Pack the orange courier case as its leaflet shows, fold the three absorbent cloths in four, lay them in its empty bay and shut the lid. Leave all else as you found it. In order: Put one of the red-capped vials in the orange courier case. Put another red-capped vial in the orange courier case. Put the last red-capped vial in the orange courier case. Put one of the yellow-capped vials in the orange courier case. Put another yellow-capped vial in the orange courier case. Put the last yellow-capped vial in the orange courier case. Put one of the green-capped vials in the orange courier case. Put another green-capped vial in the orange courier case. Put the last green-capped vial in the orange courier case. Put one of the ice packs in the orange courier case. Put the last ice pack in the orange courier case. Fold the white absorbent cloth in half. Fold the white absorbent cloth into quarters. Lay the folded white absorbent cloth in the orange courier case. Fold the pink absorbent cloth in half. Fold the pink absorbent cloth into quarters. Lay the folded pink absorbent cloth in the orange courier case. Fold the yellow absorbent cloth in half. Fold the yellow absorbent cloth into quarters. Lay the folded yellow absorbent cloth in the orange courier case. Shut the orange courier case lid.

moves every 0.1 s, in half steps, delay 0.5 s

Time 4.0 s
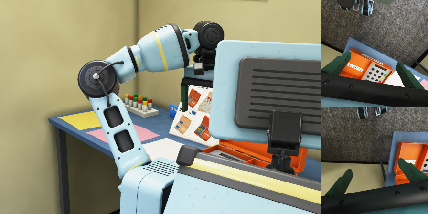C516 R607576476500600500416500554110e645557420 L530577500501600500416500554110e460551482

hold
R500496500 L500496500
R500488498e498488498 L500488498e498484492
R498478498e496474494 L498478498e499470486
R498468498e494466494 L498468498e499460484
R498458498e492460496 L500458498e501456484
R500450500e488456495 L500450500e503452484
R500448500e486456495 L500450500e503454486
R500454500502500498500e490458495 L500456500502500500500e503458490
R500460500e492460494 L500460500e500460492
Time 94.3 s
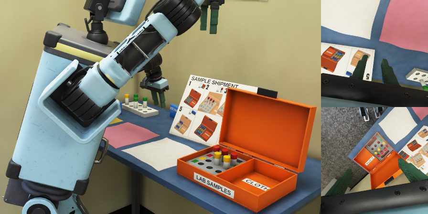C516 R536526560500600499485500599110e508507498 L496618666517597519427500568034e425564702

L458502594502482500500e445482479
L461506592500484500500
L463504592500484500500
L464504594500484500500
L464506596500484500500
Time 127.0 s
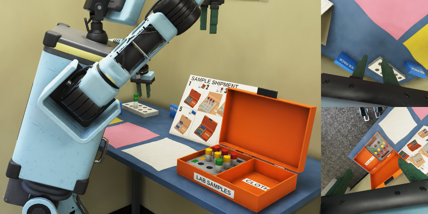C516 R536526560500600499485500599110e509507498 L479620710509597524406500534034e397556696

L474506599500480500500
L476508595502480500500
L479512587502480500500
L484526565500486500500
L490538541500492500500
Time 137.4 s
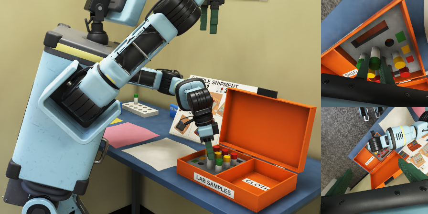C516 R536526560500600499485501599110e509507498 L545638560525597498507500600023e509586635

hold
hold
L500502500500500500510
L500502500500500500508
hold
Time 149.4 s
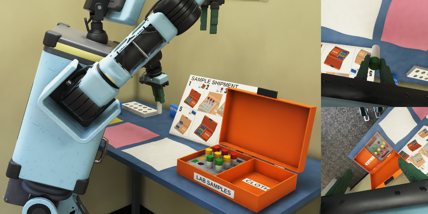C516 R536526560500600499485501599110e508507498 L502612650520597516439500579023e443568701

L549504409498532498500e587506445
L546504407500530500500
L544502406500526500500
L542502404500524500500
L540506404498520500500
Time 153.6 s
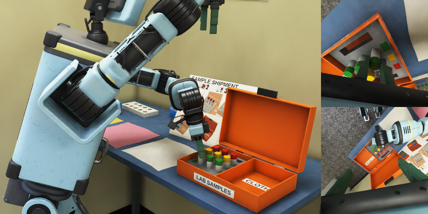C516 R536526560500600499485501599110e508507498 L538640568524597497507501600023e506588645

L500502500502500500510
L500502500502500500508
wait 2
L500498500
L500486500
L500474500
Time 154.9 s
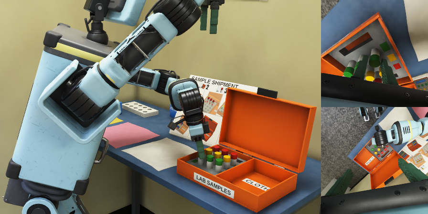C516 R536526560500600499485501599110e508507498 L538637568524597498507501600031e506585645

hold
hold
L497496514500498500500
L492492532500496500500
L487488553500492500500
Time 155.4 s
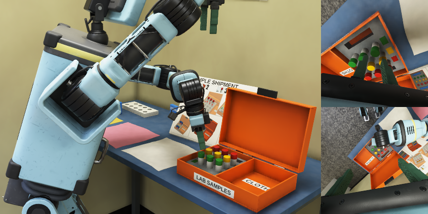C516 R536526560500600499485501599110e508507498 L538630568524597498507500600031e507582645

L482486571500488500500
L479484585500488498500
L477482591500486498500e457484578
L475482593500486500500e453480577
L473482593502486500500
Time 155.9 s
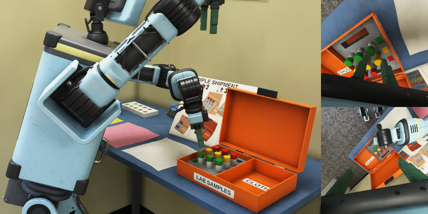C516 R536526560500600499485500599110e508507498 L536628575524597499504500600031e505582651

L473484593502486500500
L471484592500484500540
L466490594500486500540
L466490594502488500540
L465492592502488500540e414480557
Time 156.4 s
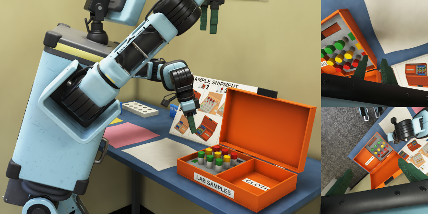C516 R536526560500600499485500599110e509507498 L530623600525597502491500600031e493578672

L463494590500488502540e409478553
L461496590500488502536e403480548
L459498588500488500500
L459498590500488500500
L457500590500490500500
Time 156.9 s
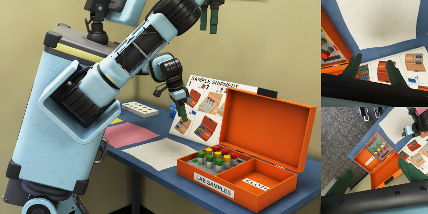C516 R536526560500600499485500599110e508507498 L521620626526596506478500598074e471575691

L457500588500490500500
L457500588500488500500
L457500588500488500500
L459500588500488502500
L467500592500488502500
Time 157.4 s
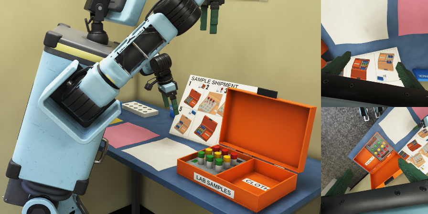C516 R536526560500600500485500599110e508507498 L510619651525597508468500595110e442569701

L476502595500488500500
L488504595500490500500
L500504596502492500500e480498495
L516506595e498508502
L531506590500498500500
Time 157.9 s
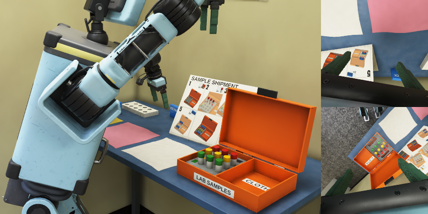C516 R536526560500600500485500599110e509507498 L499619676523597511457500590110e416562701

L543506585
L551512581
L560508578
L560508576
L558510572
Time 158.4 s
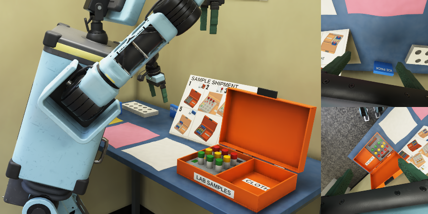C516 R536525560500600499485501599110e508506497 L503620705522597512452500588110e412561701

L554516563
L541528547
L526538530
L511538513
L504530504
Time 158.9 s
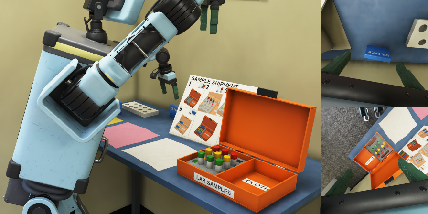C516 R536526560500600499485501599110e508506497 L516623724522597512452500588110e429565702

L502518500
hold
hold
hold
L500510500
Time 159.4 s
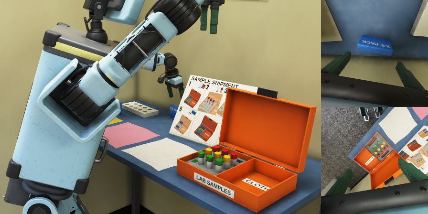C516 R536526560500600499485501599110e508506497 L523632732522597513452500587110e437569702

L500522500
L500528498
L498530498
L498530498
L500530500
L500528500
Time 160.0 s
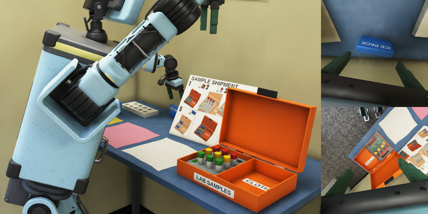C516 R536526560500600499485500599110e508506497 L523634732522597513452499587110e438570702

L500524498
hold
L500504500
hold
hold
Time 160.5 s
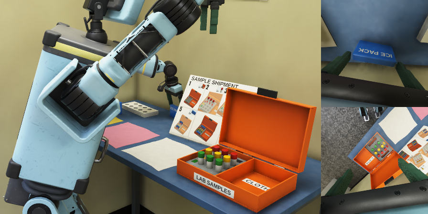C516 R536526560500600499485501599110e508506497 L523642732522597513452499587110e439572702

L500500500500500500478
hold
hold
hold
L500496500
L500484500
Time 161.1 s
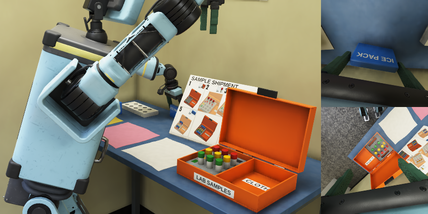C516 R536526560500600499485501599110e508506497 L523645731522597513452499587109e439572701

L498468500
L494456496
L490444491
L485428485
L476420473
L461430454498498500500
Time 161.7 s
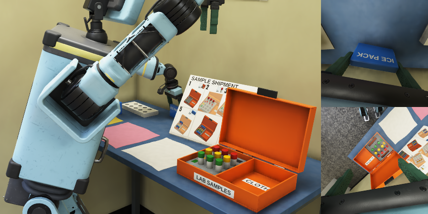C516 R536526560500600499485501599110e508506497 L523643732522597513452499587100e438571702

L448450437498496500500
L440472426500496500500
L438486422500496500500e432486494
L443490418498496500500
L447492413498496500500
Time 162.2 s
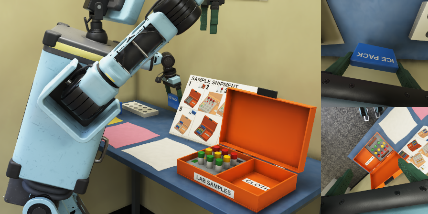C516 R536526560500600499485501599110e508506497 L516623725523597513451500587100e428565702

L459492407500496500500
L474494402500496502500
L494496399498496502500
L510498398498496500500
L524498401
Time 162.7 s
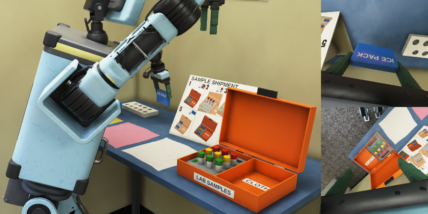C516 R536526560500600499485501599110e508507498 L502618706523596514448500585100e411561700

L536498406500498500500
L543500408
L547500409500498500500
L549498409500496500500e623526489
L549498411
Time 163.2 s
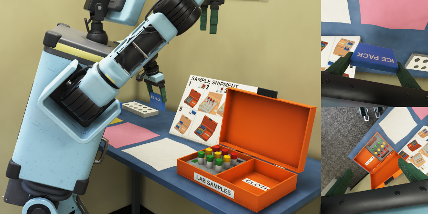C516 R536526560500600499485501599110e508507498 L498616679522596515444500583100e418562702

L549498411500498500500
L547500411498498500500
L547500411498498498500
L549500411500498498500e606510442
L551500411500498500500e600502436
